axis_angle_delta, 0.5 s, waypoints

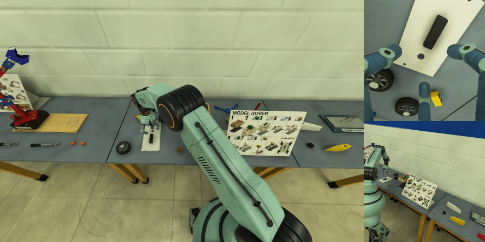R 524 374 112, 1 1 -100, 10 100 1, 69, tips 0 -42 147, 37 21 147, -37 21 146. Base. Camera 43 205 767, 62 -4 -78, -7 -100 0

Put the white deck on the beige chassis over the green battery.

position: -1.2 1.8 -3.3; rotation: -0.06 0.11 0.99 4.8; gripper: 6.8; thumb: 0.0 -0.1 0.0; index: 0.0 0.0 0.0; middle: 0.0 -0.1 0.0
